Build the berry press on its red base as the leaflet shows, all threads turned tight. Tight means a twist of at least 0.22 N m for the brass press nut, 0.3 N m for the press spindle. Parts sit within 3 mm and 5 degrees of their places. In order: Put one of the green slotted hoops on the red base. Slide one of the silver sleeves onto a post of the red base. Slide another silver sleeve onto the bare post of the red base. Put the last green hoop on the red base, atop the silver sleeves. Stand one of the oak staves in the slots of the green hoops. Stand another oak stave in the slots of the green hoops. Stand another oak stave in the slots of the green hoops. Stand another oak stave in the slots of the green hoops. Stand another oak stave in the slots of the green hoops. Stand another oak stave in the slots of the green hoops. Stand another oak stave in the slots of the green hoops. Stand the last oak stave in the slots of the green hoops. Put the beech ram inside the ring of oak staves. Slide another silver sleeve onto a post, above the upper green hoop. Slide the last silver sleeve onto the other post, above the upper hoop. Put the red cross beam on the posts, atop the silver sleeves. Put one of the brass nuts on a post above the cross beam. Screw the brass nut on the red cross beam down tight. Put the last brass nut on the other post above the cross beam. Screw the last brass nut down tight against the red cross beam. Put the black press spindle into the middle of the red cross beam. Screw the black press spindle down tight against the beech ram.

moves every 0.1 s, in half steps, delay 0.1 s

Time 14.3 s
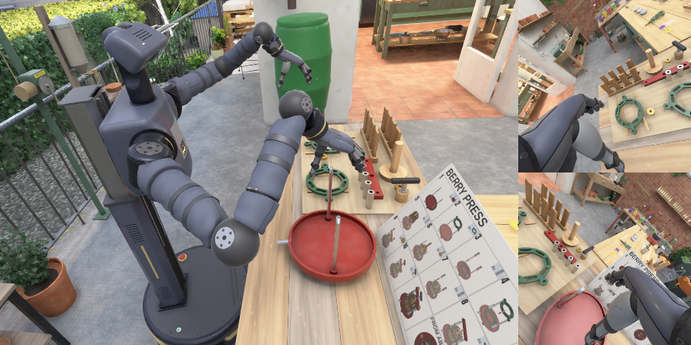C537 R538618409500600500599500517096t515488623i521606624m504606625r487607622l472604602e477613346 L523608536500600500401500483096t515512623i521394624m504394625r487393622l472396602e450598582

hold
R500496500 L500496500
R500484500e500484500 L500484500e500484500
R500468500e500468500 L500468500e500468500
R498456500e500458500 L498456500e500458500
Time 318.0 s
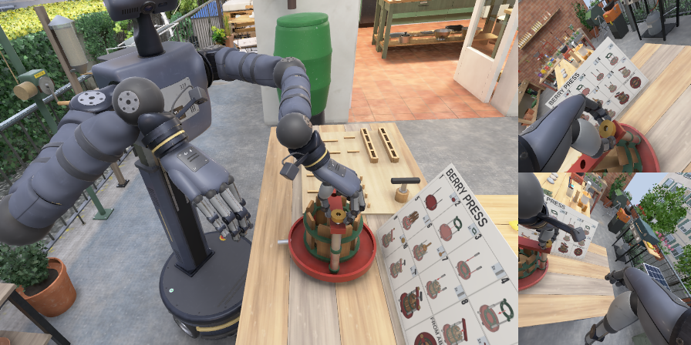C537 R474590344500600500581500442096t515488623i521606624m504606625r487607622l472604602e387585343 L533624371499600500407499536025t515475624i524435626m506435626r490457556l478458551e514573461

L500508500502500502500
L500510500
L500506500t501488498i499506499m500506498
L500502500t501496499i500502499m500502499
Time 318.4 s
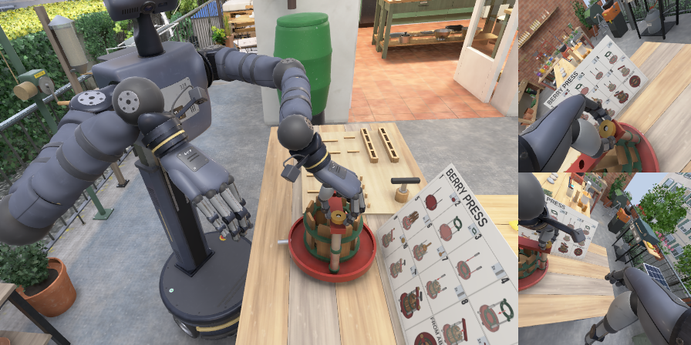C537 R474590344500600500581500442096t515488623i521606624m504606625r487607622l472604602e387585343 L533625371498600501407498536025t515476624i524435626m506435625r490457556l478458551e514574461

Lt500501500i500499500m500499500
Lt500502500i500498500m500498500
Lt500503500i500496500m500497500
Lt500504500i500495500m500496500
Lt500505500i500493500m500493500r500502504l500501504
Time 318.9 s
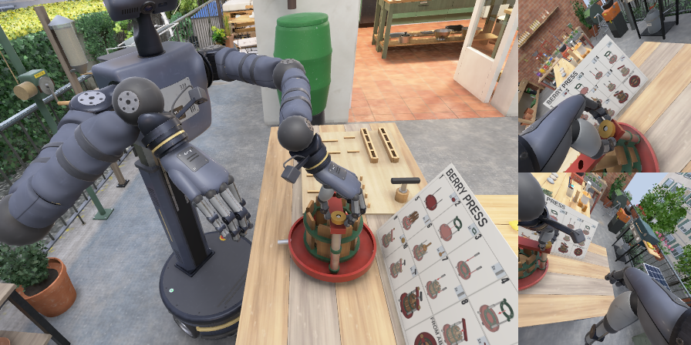C537 R474590344500600500581500442096t515488623i521606624m504606625r487607622l472604602e387585343 L533626371498600501407498536033t515479625i524431626m506432626r490457556l478458551e514574461

L500500502t500501500l500501503
Lr500502507l501502506
Lr500501504l500500503
Lr500500504l500500503
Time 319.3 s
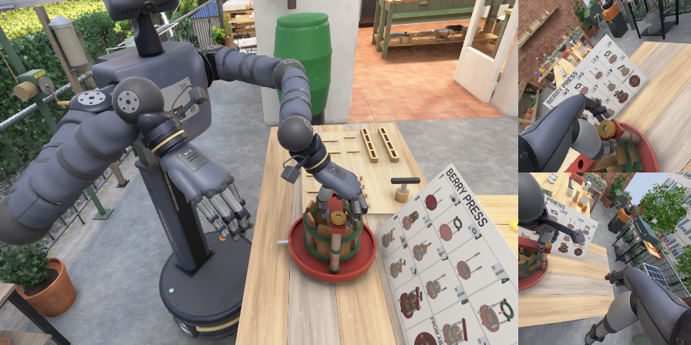C537 R474590344500600500581500442096t515488623i521606624m504606625r487607622l472604602e387585343 L533626371498600501407498536040t515481625i524426626m506426626r490459562l478460556e514574461

Lr500500502l500500502
Lr500500502
Lr500500502
Ll501500501
Lr500501501
hold
Ll500501501
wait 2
L509498498
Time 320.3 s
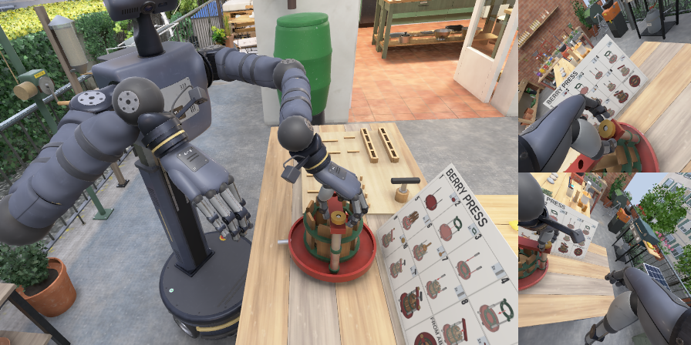C537 R474590344500600500581500442096t515488623i521606624m504606625r487607622l472604602e387585343 L533626371498600501407498536040t515480625i524426626m506426626r490460566l479461560e514574461

L517498497
L523498508
L529500520
L535500517t499495499
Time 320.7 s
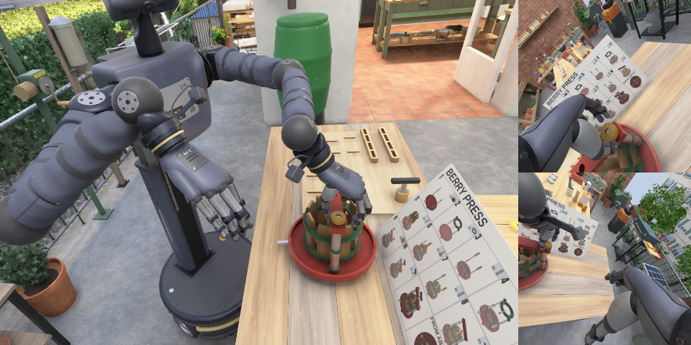C537 R473590344500600500581500442096t515488623i521606624m504606625r487607622l472604602e387585343 L536625371498600501407498536045t516485625i524426626m506426626r490460566l479461560e515574462

L538500505t499493499
L533502486t500491499
L522502470t502490499
L504500460t504491499
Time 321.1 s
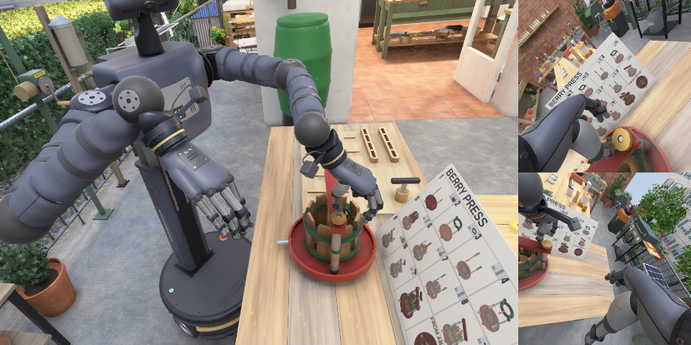C537 R474590345500600500581500442096t515488623i521606624m504606625r487607622l472604602e387585343 L543625372498600501407498536042t511483624i524426626m506426626r490460566l479461560e513575460

L486500459
L470502466t507499501
L461502478t507504502
L460502498t505508502e506494503
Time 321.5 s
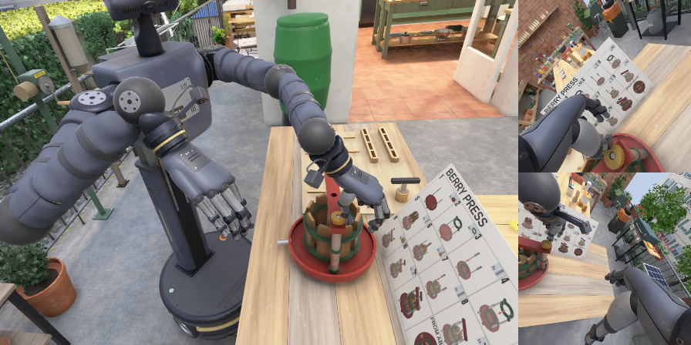C537 R474590344500600500581500442096t515488623i521606624m504606625r487607622l472604602e387585343 L541625364498600501407498536029t515470623i524426626m506426626r490460566l479461560e506575453

L466502516t502510502e522492523
L482502531t499510501e534492533
L497502538t498507501
L513500539t495506500
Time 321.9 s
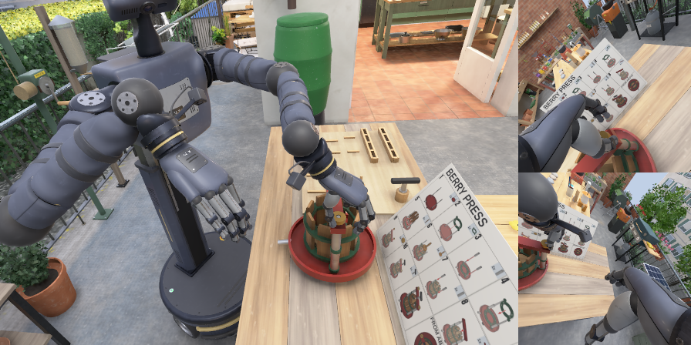C537 R473590344500600500581500442096t515488623i521606624m504606625r487607622l472604602e387585343 L535626367498600500407498536038t521479625i524426626m506426626r490460566l479461560e512574459

R502500502 L528500536t493503500
L537500521t493499499
L538500505t494495499
L532500484t497493499
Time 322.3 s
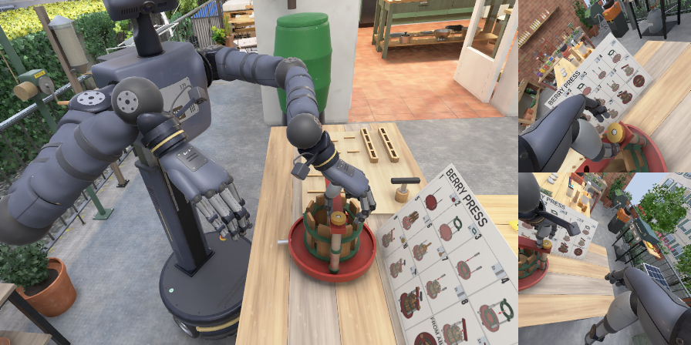C537 R473590345500600500581500442096t515488623i521606624m504606625r487607622l472604602e387585343 L540626373499600501407498536046t514486625i524426626m506426626r490460566l479461560e516574463

R498500498 L519500467t499494500
L500500459t502495500
L485500460t505496500
L470502468t508499501
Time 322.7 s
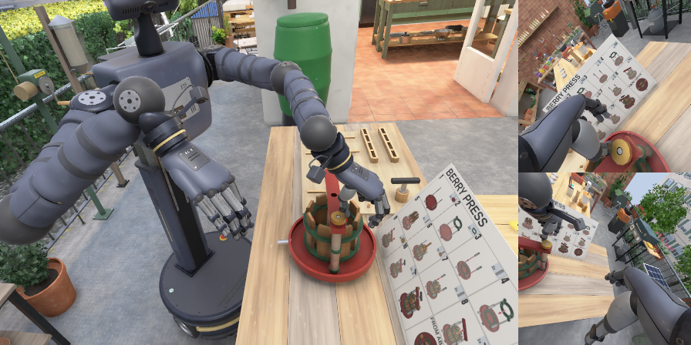C537 R474590345500600500581500442096t515488623i521606624m504606625r487607622l472604602e387585343 L544626368498600501407498536036t507477623i524426626m506426626r490460566l479461560e508575456

L457502478t509504502
L456504496t509510502
L461504513t506514503
Re500502500 L479502533t502514502e535492531
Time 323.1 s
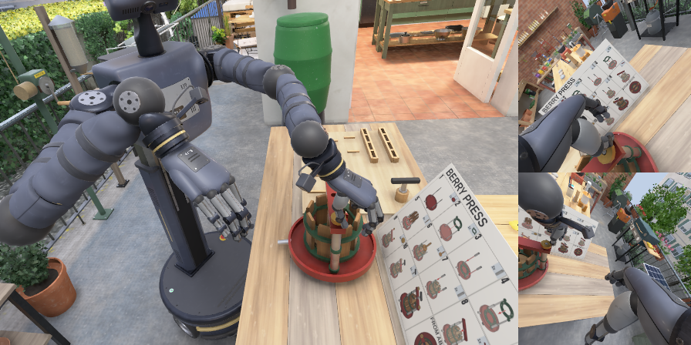C537 R473590344500600500581500442096t515488623i521606624m504606625r487607622l472604602e387585343 L537626364498600501407498536033t519473624i524426626m506426626r490460566l479461560e508575455

L498500540t499509501
R504500503 L515500538t497501500
L525500531t495497499
L531500518t494494499
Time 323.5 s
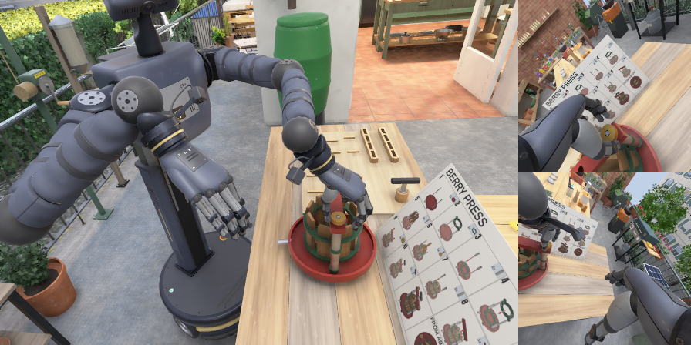C537 R473590344500600500581500442096t515488623i521606624m504606625r487607622l472604602e387585343 L536626372498600500407498536046t520487625i524426626m506426626r490460566l479461560e515574462

L536500503t494492499
L532500484t497490499
L520502469t500490499
L502502460t502493499
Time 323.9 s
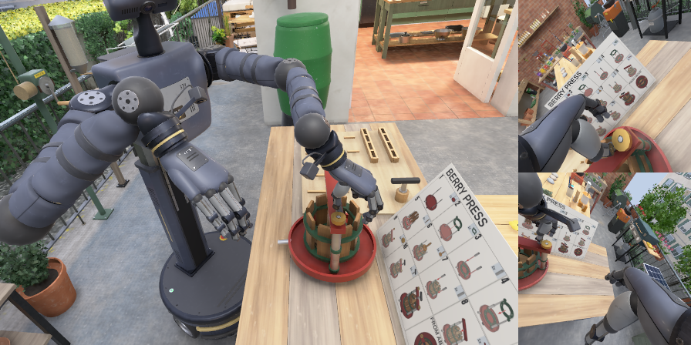C537 R474590345500600500581500442096t515488623i521606624m504606625r487607622l472604602e387585343 L543626371498600501407498536040t511481624i524426626m506426626r490460566l479461560e513575460

L486500459t505496500
L470500466t507499500
L459502478t507504501
L460502498t507509502
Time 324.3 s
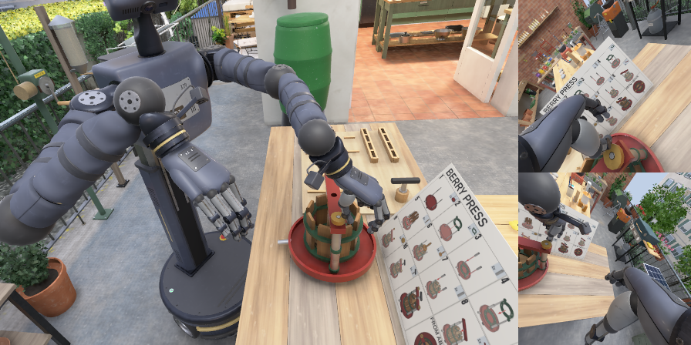C537 R474590344500600500581500442096t515488623i521606624m504606625r487607622l472604602e387585343 L541626364498600501407498536028t513469622i524426626m506426626r490460566l479461560e506575453

L466502516t504512502
L479502533t501513502e537492532
L488502540t498510501e538488538
L490500531t497506501
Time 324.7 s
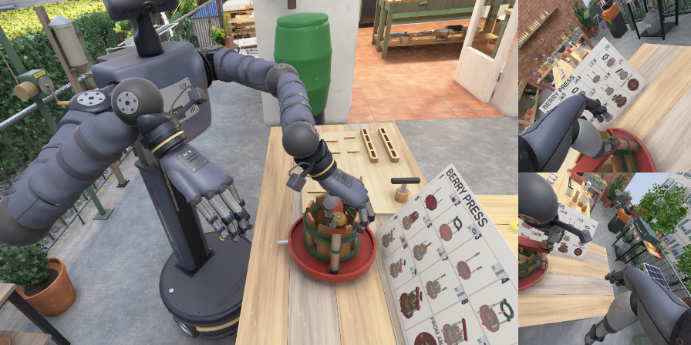C537 R473590344500600500581500442096t515488623i521606624m504606625r487607622l472604602e387585343 L534626368499600501407498536040t520481624i524426626m506426626r490460566l479461560e512574459

L487502516t496502500
L489498504t497498500
Lt498496500
hold
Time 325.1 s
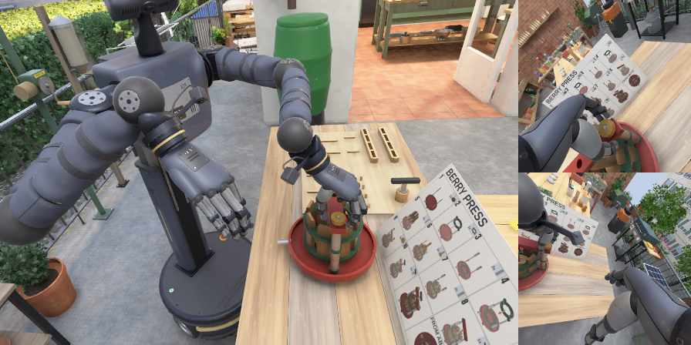C537 R474590344500600500581500442096t515488623i521606624m504606625r487607622l472604602e387585343 L533627371499600501407498536043t516484625i524426626m506426626r490460566l479461560e514574461

hold
hold
hold
L509498496
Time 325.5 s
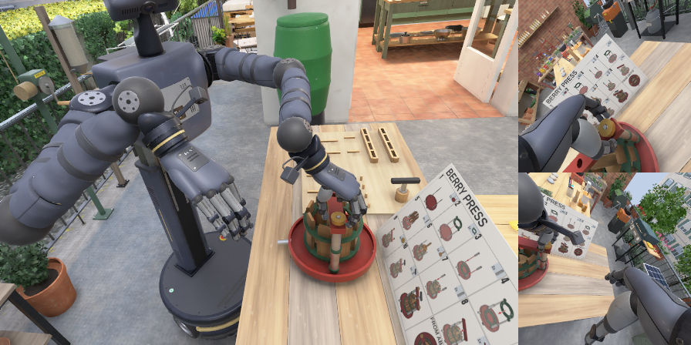C537 R474590344500600500581500442096t515488623i521606624m504606625r487607622l472604602e387585343 L533627371498600501407498536040t515481625i524426626m506426626r490460566l479461560e514574461

L519498496
L525500507
L529500520
L535500517t499496499
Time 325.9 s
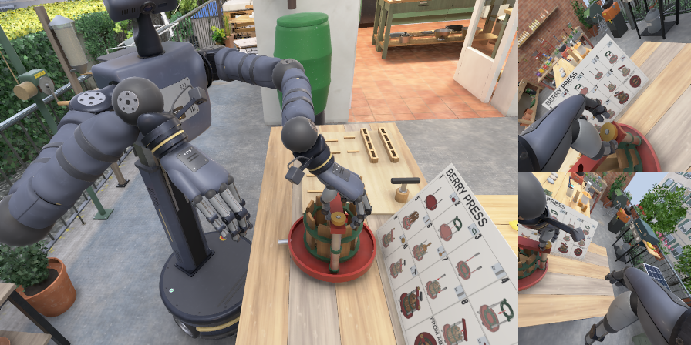C537 R473590344500600500581500442096t515488623i521606624m504606625r487607622l472604602e387585343 L536626371498600501407498536044t516485625i524426626m506426626r490460566l479461560e515574462

L540500506t498493499
L533502486t499491499
L522502470t501490499
L504500460t504491499
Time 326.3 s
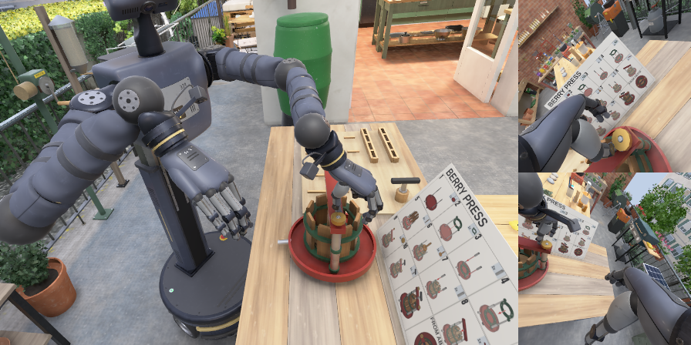C537 R474590345500600500581500442096t515488623i521606624m504606625r487607622l472604602e387585343 L543626372498600501407498536042t510483624i524426626m506426626r490460566l479461560e513575460

L488500459t506493499
L470502466t508498500
L459502478t508503501
L460502498t506508502
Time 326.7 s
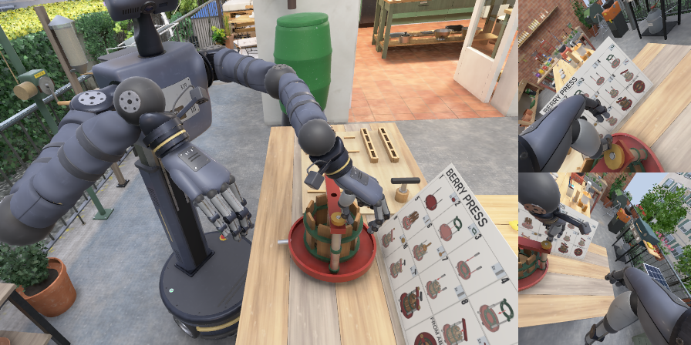C537 R474590344500600500581500442096t515488623i521606624m504606625r487607622l472604602e387585343 L541626364498600501407498536029t514469622i524426626m506426626r490460566l479461560e506575453

L466502516t503510502
Re502500500 L484502531t499508502e535490531
L499500538t497506501
L513500537t495504501
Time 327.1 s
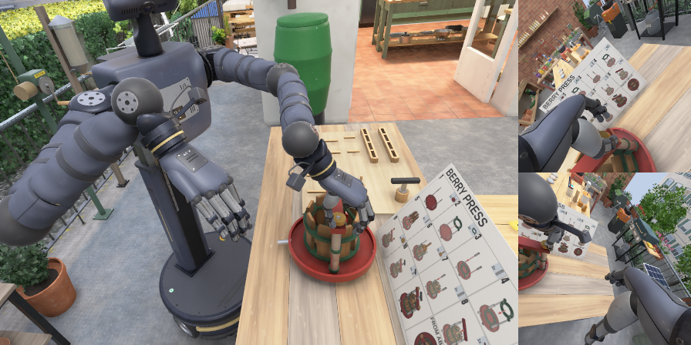C537 R473590344500600500581500442096t515488623i521606624m504606625r487607622l472604602e387585343 L535626368499600501407498536039t521480625i524426626m506426626r490460566l479461560e512574459

L526500534t493501500
L537500521t493498499
L540500506t494495499
L532500484t497492499
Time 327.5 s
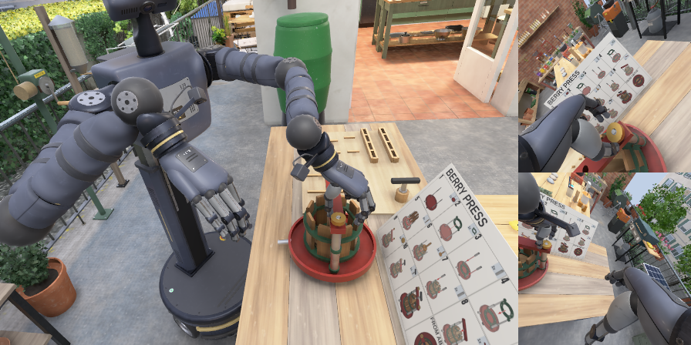C537 R473590344500600500581500442096t515488623i521606624m504606625r487607622l472604602e387585343 L540626373499600501407498536045t514486625i524426626m506426626r490460566l479461560e516574463

L517502467t499494499
L502500460t502495500
L485500460t505497500
L470500466t508500501
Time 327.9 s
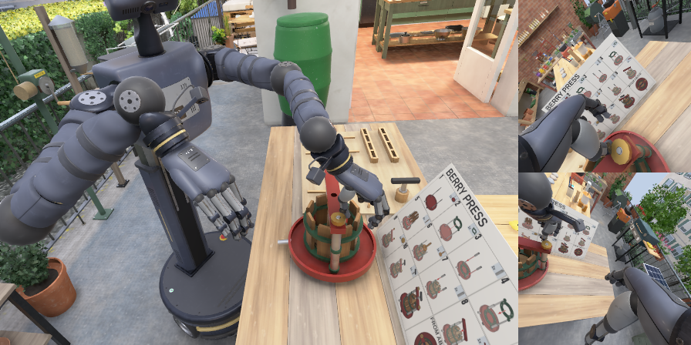C537 R474590344500600500581500442096t515488623i521606624m504606625r487607622l472604602e387585343 L544626368498600501407498536035t507476623i524426626m506426626r490460566l479461560e508575456

L459502478t509505501
L456502496t509510502
L462502515t505514503
L481502533t501513502
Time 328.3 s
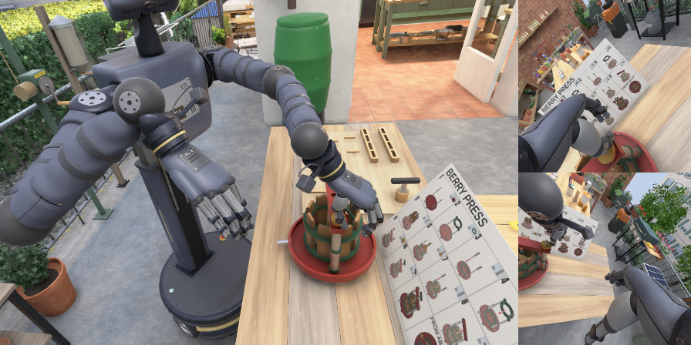C537 R474590344500600500581500442096t515488623i521606624m504606625r487607622l472604602e387585343 L537626364498600501407498536033t519474623i524426626m506426626r490460566l479461560e508575455

Re502500500 L498500540t499508501e538490538
L513500537t496502500
R502500500 L525500531t495498500
L531500516t494495499
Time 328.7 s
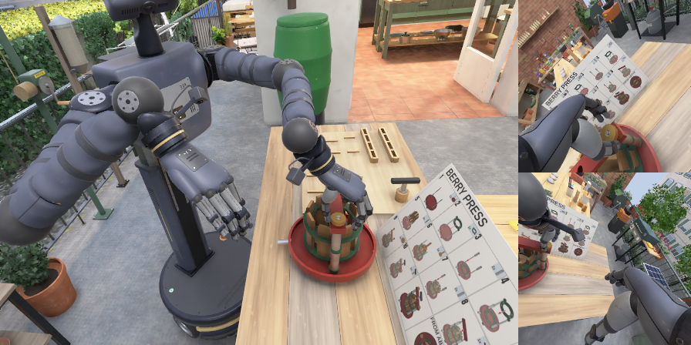C537 R473590344500600500581500442096t515488623i521606624m504606625r487607622l472604602e387585343 L536627372498600501407498536046t519487625i524426626m506426626r490460566l479461560e515574463

L536500503t495493499
R500500500 L536500482t497491499
L529500467t500490499
L508500457t502493499
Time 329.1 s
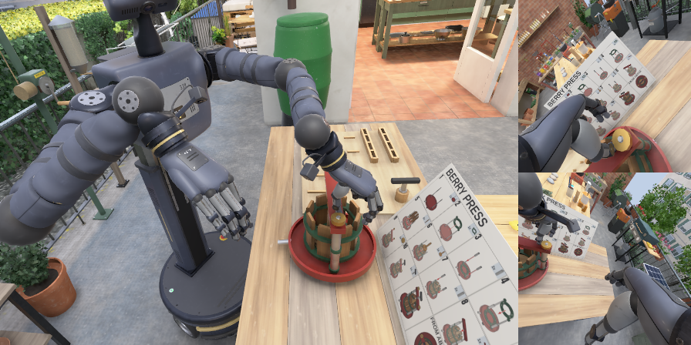C537 R474590345500600500581500442096t515488623i521606624m504606625r487607622l472604602e387585343 L544627371498600501407498536041t511482624i524426626m506426626r490460566l479461560e512575459

L486500457t505496500
L468500467t504499500
L455500481t505503501
L455502500t504506501
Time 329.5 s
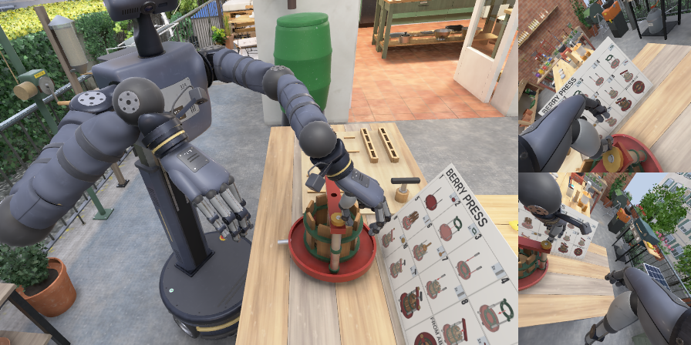C537 R474590344500600500581500442096t515488623i521606624m504606625r487607622l472604602e387585343 L541627364498600501407498536031t514472623i524426626m506426626r490460566l479461560e505575453

L460502517t502509502
Re502500500 L477500536t500509501e542488537
L490498543t499504501
L494500531t498501500
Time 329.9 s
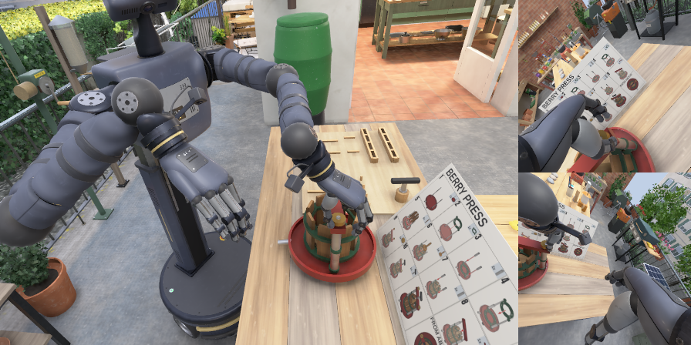C537 R473590344500600500581500442096t515488623i521606624m504606625r487607622l472604602e387585343 L534627368499600501407499536040t517481624i524426626m506426626r490460566l479461560e512574459

L491500513t497500500
L491500502t498499500
Lt499499500
hold
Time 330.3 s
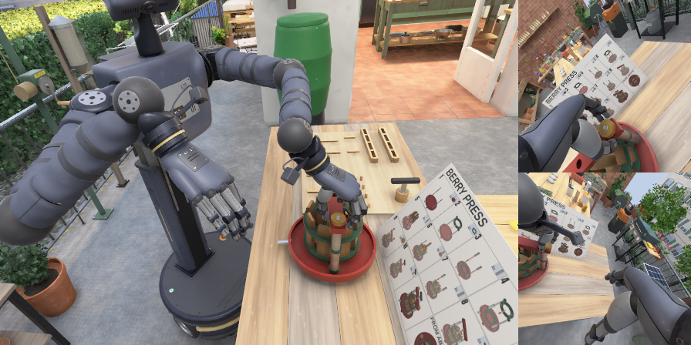C537 R473590344500600500581500442096t515488623i521606624m504606625r487607622l472604602e387585343 L532627371499600501407498536040t515481625i524426626m506426626r490460566l479461560e514574461

hold
L509500498
L517500497
L520500510
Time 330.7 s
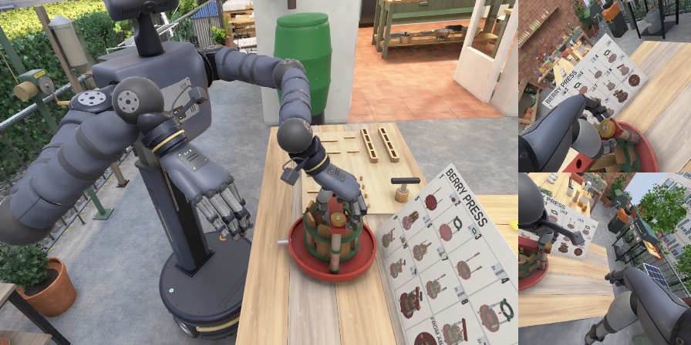C537 R474590344500600500581500442096t515488623i521606624m504606625r487607622l472604602e387585343 L534627371498600501407498536039t515480625i524426626m506426626r490460566l479461560e514574461

L526500523
L537500519
L544500502t500497499
L536500481t501497499
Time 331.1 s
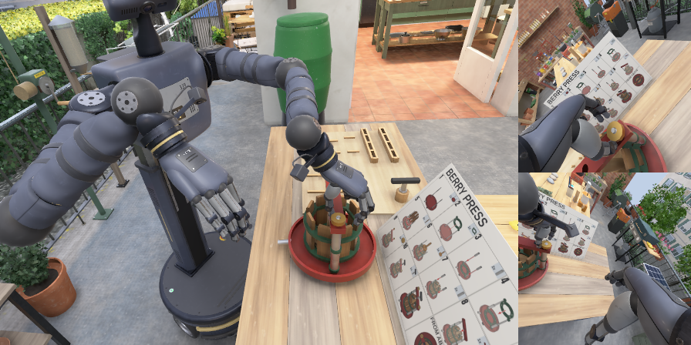C537 R473590344500600500581500442096t515488623i521606624m504606625r487607622l472604602e387585343 L540627374498600501407498536042t514482625i524426626m506426626r490460566l479461560e516574463

L523500464t502496500
L504500456t502498500
L486500457t505498500
L466500465
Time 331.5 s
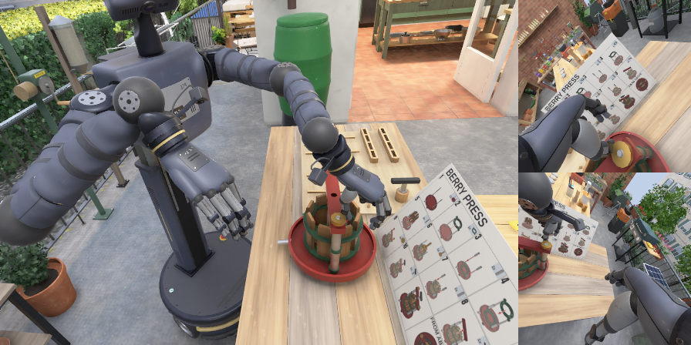C537 R474590344500600500581500442096t515488623i521606624m504606625r487607622l472604602e387585343 L544627367498600501407498536036t512476624i524426626m506426626r490460566l479461560e507576454

L455500479t505504501
L453500499t504507501
L460500519t501509502e530490524
L479500537t499503501e540486536
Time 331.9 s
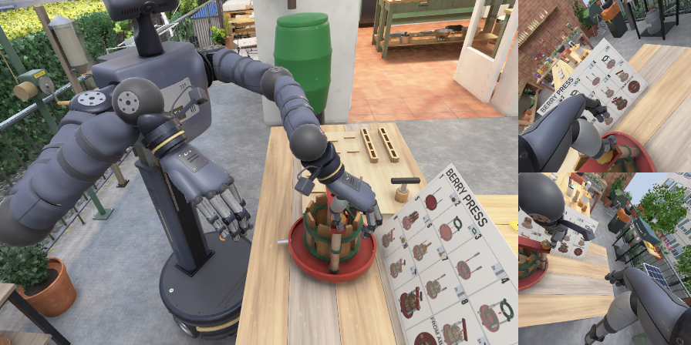C537 R473590344500600500581500442096t515488623i521606624m504606625r487607622l472604602e387585343 L536627364498600501407498536038t518479624i524426626m506426626r490460566l479461560e508575455

L494500544t497501500
L512502541
L528498532
L537498517t499497500
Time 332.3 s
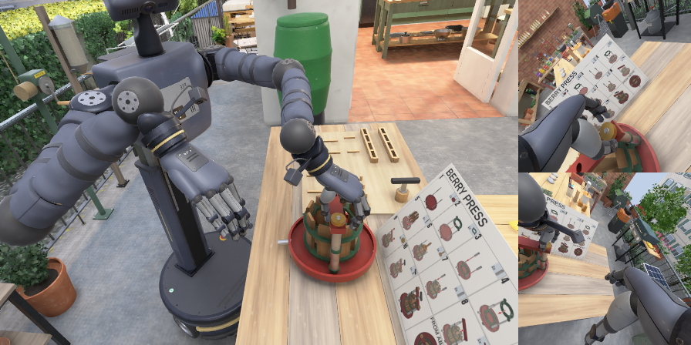C537 R473590344500600500581500442096t515488623i521606624m504606625r487607622l472604602e387585343 L536627372499600501407498536043t516483625i524426626m506426626r490460566l479461560e516574463

L541500500
L536500481
L525500464t501496499
L504500456t503496499
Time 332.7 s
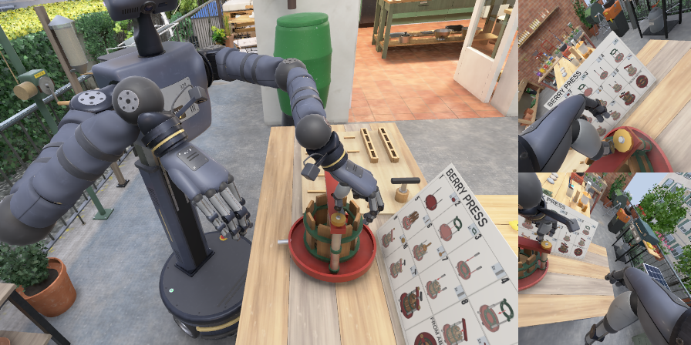C537 R474590345500600500581500442096t515488623i521606624m504606625r487607622l472604602e387585343 L544627371498600501407498536040t512481625i524426626m506426626r490460566l479461560e512575459

L484502454
L464502465t505501501
L455500481t504504501
L453500501t503507502
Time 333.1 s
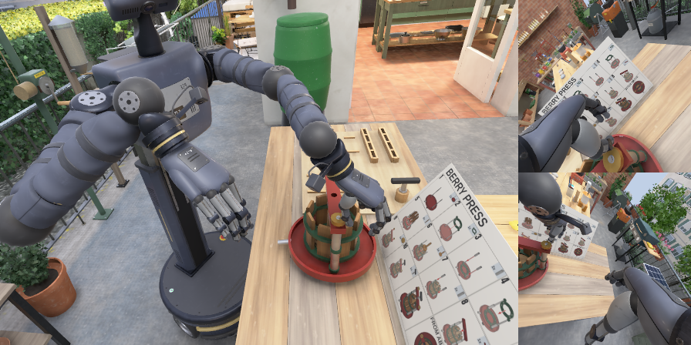C537 R474590344500600500581500442096t515488623i521606624m504606625r487607622l472604602e387585343 L541627363498600501407498536033t516473623i524426626m506426626r490460566l479461560e505575453

L462500519t501508501
L479500535t499504500e540490534
L490500541t498501500e539486538
Re496496499 L492500529
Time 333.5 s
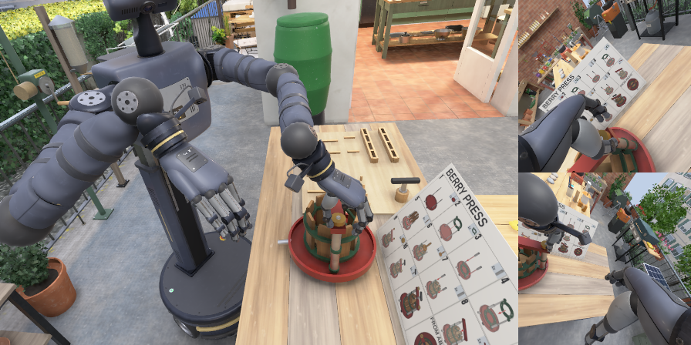C537 R473590344500600500581500442096t515488623i521606624m504606625r487607622l472604602e387585343 L534627368499600501407499536040t517481624i524426626m506426626r490460566l479461560e512574459

L491502515t498499500
hold
L496502501
L498500500
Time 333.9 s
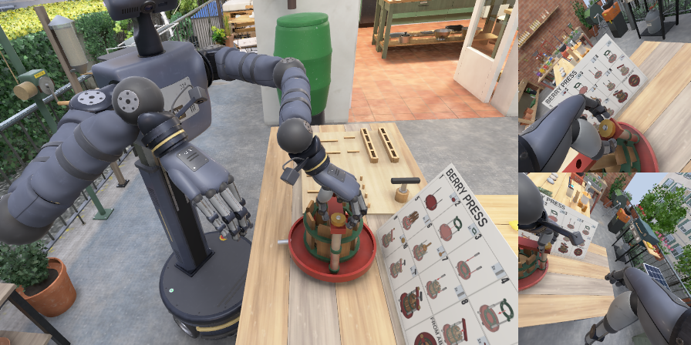C537 R473590344500600500581500442096t515488623i521606624m504606625r487607622l472604602e386584343 L533627371499600501407498536040t515480625i524426626m506426626r490460566l479461560e514573461

hold
hold
hold
Lt500495500i500507500m500506500
hold
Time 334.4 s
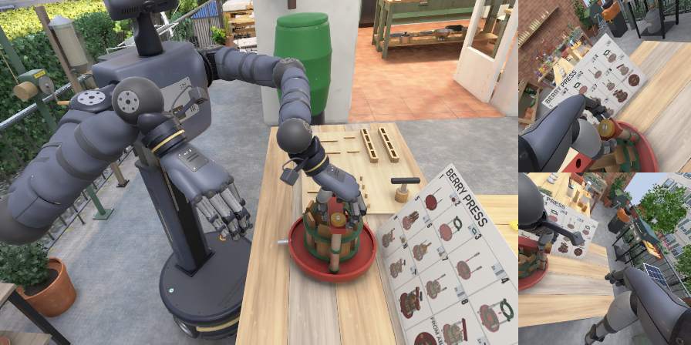C537 R473590344500600500581500442096t515488623i521606624m504606625r487607622l472604602e387584343 L532627371498600501407498536038t515480625i524427626m506427626r490460566l479461560e514573461

Lt500495500i500507500m500506500
Lt500495500i500505500m500501500
Lt500495500i500502499m500500499
Lt500500499i499504499m500502499
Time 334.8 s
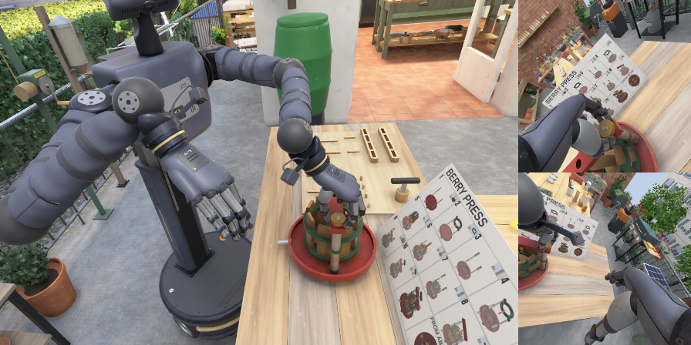C537 R474590344500600500581500442096t515488623i521606624m504606625r487607622l472604602e387584343 L533627371498600501407498536028t515474625i524431626m506430626r490460566l479461560e514573461

Lt501489497i499509497m500508497r500500499l500499499
Lt502479493i498516496m500513496r500500497l501500497
Lt503470489i497520494m500516494
Lr500500497l501500497
Lr500500497l501500497
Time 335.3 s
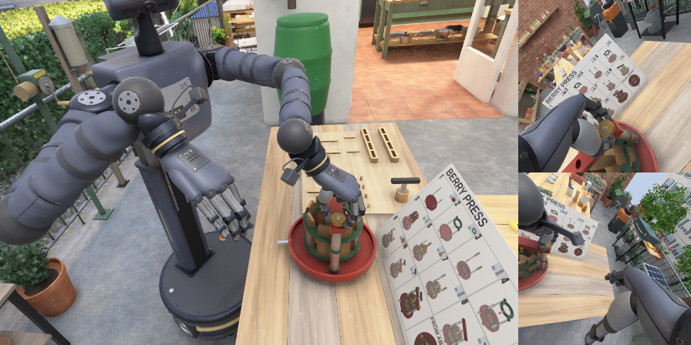C537 R474590344500600500581500442096t515488623i521606624m504606625r487607622l472604602e387584343 L533627371499600501407498536025t516473624i524433626m507433625r491460563l479461557e514573461

hold
Lr500500497l500500498
Lr499500497l500500498
hold
L498500502502512500500r500499498l500499498
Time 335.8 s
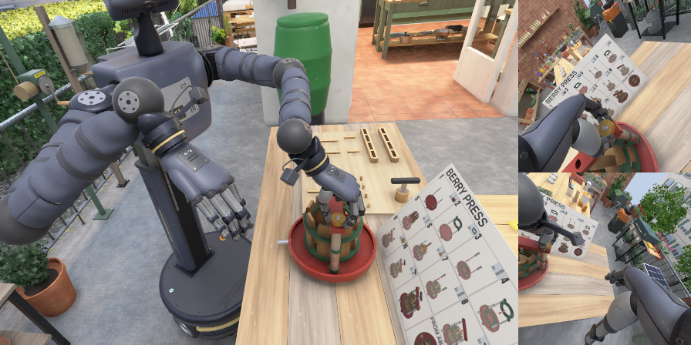C537 R474590344500600500581500442096t515488623i521606624m504606625r487607622l472604602e387584343 L533627371499600501407499536025t516473624i524433626m507433625r490460559l479461553e514573461

L498500502502532500500
L498500500500548502500
L498500500500554502500t499471489m499513495r499499499l500499499
L496500499500554502500
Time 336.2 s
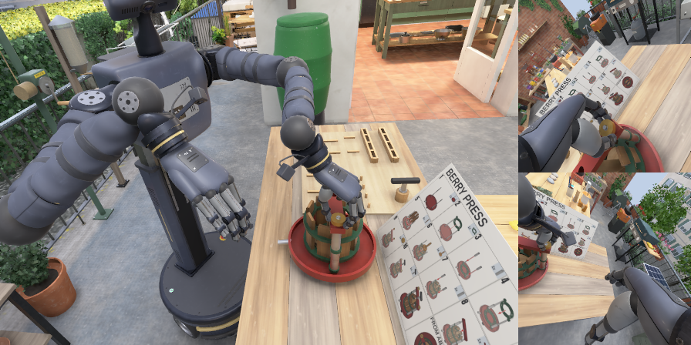C537 R474590344500600500581500442096t515488623i521606624m504606625r487607622l472604602e387584343 L533627371499600501418499557025t519473624i523432626m507434625r491459557l479460552e519574467

L496500499500554502500
L496500499500552502500t497471489i498521493r500498499l500499499
L500498502500552500500i498516494
L500498502500552500500
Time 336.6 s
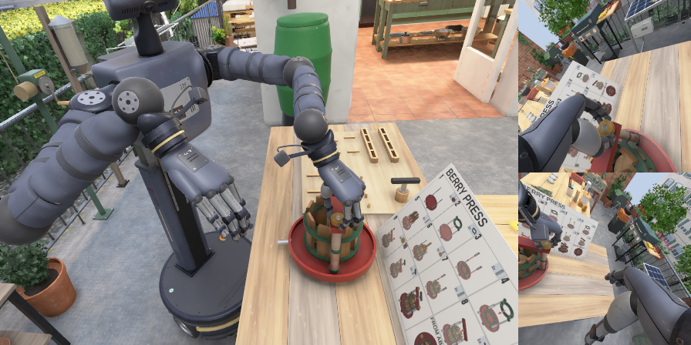C537 R473590344500600500581500442096t515488623i521606624m504606625r487607622l472604602e386584343 L532627371499600502446498584023t516472624i524435626m505433625r490458556l478459551e523577472

L500498500500552500500
L500498500500552500500
L500498500500552500500
L500498500500552500500
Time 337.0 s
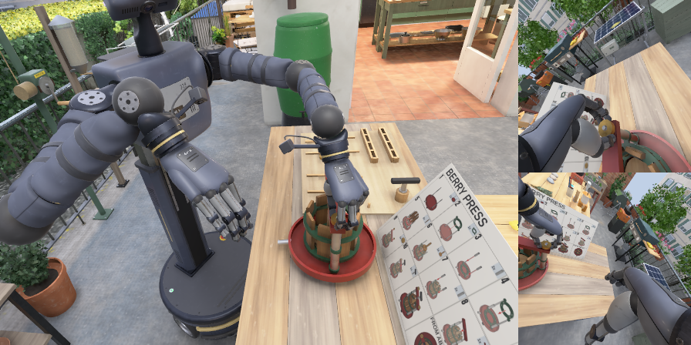C537 R473590344500600500581500442096t515488623i521606624m504606625r487607622l472604602e386584343 L533627371500600502482498598023t517473624i524435625m505434625r490457556l478458551e523581473

L498498500500552500500
L498498500500542500500
Lt497471489
L498498500500506500500
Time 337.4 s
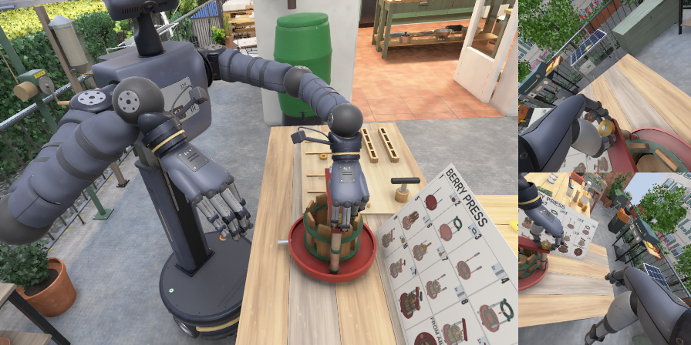C537 R474590344500600500581500442096t515488623i521606624m504606625r487607622l472604602e387584343 L533627371500600502514498599023t518473624i524435625m505434625r490457556l478458551e521583471

hold
hold
Lt498485496i499508498m500506498
Lt501500500i500499500m500501500
